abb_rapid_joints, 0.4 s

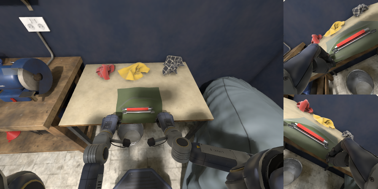R joints 76 49 -140 122 -33 -64 92, 399 -110 816, 40 14 -90, 91 1 41, 0, tips 15 41 126, 23 50 126, 3 53 127, -13 47 122, -27 49 109. L joints 22 -32 -28 122 -5 -32 -2, 400 108 817, 40 -13 -91, -91 0 -41, 0, tips 12 -48 122, 21 -46 124, 4 -50 126, -12 -47 121, -28 -49 109. Torso joints 544. Base. Head -3 50. Camera 108 -5 1401, 64 -3 -77, -5 -100 0
T_ROB_R: MoveAbsJ [75.6,48.6,-140.4,122.5,-33.3,-63.6,92.3], vmax, fine, tool0;
T_ROB_R: g_MoveTo 0.0;
T_ROB_R: Set_thumb [14.8,40.9,125.6];
T_ROB_R: Set_index [22.9,50.4,125.6];
T_ROB_R: Set_middle [3.2,53.4,127.0];
T_ROB_R: Set_ring [-12.6,47.1,121.6];
T_ROB_R: Set_little [-27.1,48.7,109.2];
T_ROB_L: MoveAbsJ [21.6,-32.1,-27.7,122.5,-5.2,-32.4,-2.3], vmax, fine, tool0;
T_ROB_L: g_MoveTo 0.0;
T_ROB_L: Set_thumb [12.3,-47.6,122.0];
T_ROB_L: Set_index [20.7,-45.7,124.0];
T_ROB_L: Set_middle [4.0,-49.6,126.0];
T_ROB_L: Set_ring [-12.4,-47.2,121.2];
T_ROB_L: Set_little [-28.0,-48.6,109.4];
Set_torso [544.4];
Set_base [0.0,0.0,0.0];
Set_head [-3.1,49.9];

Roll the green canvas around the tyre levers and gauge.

T_ROB_R: MoveAbsJ [73.0,49.2,-133.3,124.9,-21.9,-65.6,86.1], vmax, fine, tool0;
T_ROB_R: Set_thumb [17.2,67.8,114.6];
T_ROB_R: Set_index [20.2,38.1,120.8];
T_ROB_R: Set_middle [4.3,44.2,122.4];
T_ROB_R: Set_ring [-12.6,47.9,121.5];
T_ROB_R: Set_little [-27.5,49.4,109.2];
T_ROB_L: MoveAbsJ [24.9,-27.0,-32.4,124.9,-7.4,-44.4,0.8], vmax, fine, tool0;
T_ROB_L: Set_thumb [17.1,-61.5,115.9];
T_ROB_L: Set_index [19.7,-35.6,119.1];
T_ROB_L: Set_middle [4.8,-42.9,122.6];
T_ROB_L: Set_ring [-12.4,-47.4,121.6];
T_ROB_L: Set_little [-27.8,-49.3,109.4];
Set_base [-0.1,0.0,0.0];
